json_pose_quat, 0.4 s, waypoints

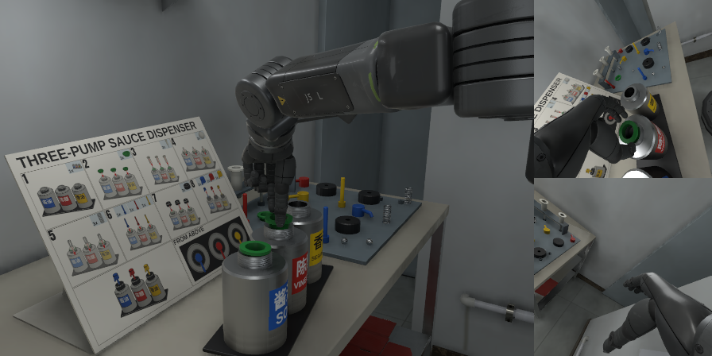R 629 -316 370, 0 0 -100, 83 56 0, 96, tips 15 -12 123, 21 106 124, 4 106 125, -13 107 122, -28 104 102. L 187 509 163, 1 -1 -100, -94 33 -1, 46, tips 15 -16 124, 24 -77 125, 6 -77 125, -10 -40 65, -22 -40 57. Base. Camera -482 796 421, 89 -36 -27, -37 -93 0
{"right": {"position": [0.629, -0.316, 0.370], "rotation": [0.002, 0.469, 0.883, 0.000], "gripper": 0.096, "thumb": [0.015, -0.012, 0.123], "index": [0.021, 0.106, 0.124], "middle": [0.004, 0.106, 0.125], "ring": [-0.013, 0.107, 0.122], "little": [-0.028, 0.104, 0.102]}, "left": {"position": [0.187, 0.509, 0.163], "rotation": [0.001, 0.577, -0.817, 0.007], "gripper": 0.046, "thumb": [0.015, -0.016, 0.124], "index": [0.024, -0.077, 0.125], "middle": [0.006, -0.077, 0.125], "ring": [-0.010, -0.040, 0.065], "little": [-0.022, -0.040, 0.057]}, "base": [0.000, 0.000, 0.000]}

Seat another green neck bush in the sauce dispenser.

{"left": {"position": [0.187, 0.509, 0.168], "rotation": [-0.001, 0.577, -0.817, 0.006], "gripper": 0.044, "thumb": [0.015, -0.019, 0.124], "index": [0.024, -0.075, 0.125], "middle": [0.006, -0.075, 0.125], "little": [-0.021, -0.039, 0.059]}}
